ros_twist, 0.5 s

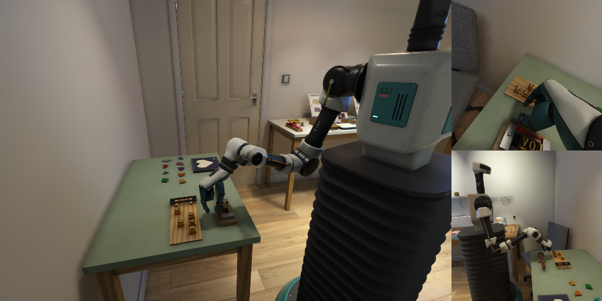R 476 -271 840, 11 26 -96, 96 -27 4, 6, tips 16 32 124, 16 62 126, 7 44 68, -10 42 60, -22 40 55. Camera 721 270 1280, -45 -82 -36, -88 48 0

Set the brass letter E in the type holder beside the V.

twist: {linear: {x: 0.134, y: 0.028, z: -0.010}, angular: {x: 0.02, y: 0.00, z: 0.06}}
gripper: {position: 0.007}
thumb: {thumb_x: -0.002, thumb_y: 0.000, thumb_z: 0.000}
index: {index_x: 0.000, index_y: 0.002, index_z: 0.000}
middle: {middle_x: 0.000, middle_y: 0.000, middle_z: 0.008}
ring: {ring_x: 0.000, ring_y: -0.004, ring_z: 0.008}
little: {little_x: 0.002, little_y: -0.004, little_z: 0.006}
